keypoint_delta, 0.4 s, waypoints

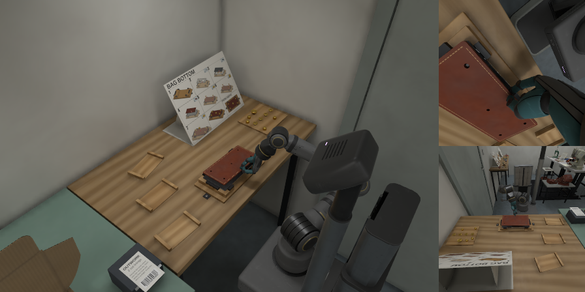R 87 927 971, -85 38 37, 19 87 -46, 0, tips 20 53 95, 23 61 105, 5 29 66. Base. Camera 1006, 1 65 76, 100 -1 0

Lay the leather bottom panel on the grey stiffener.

R502506505495500489496501490t500506496i497491498m500500500 B500500500
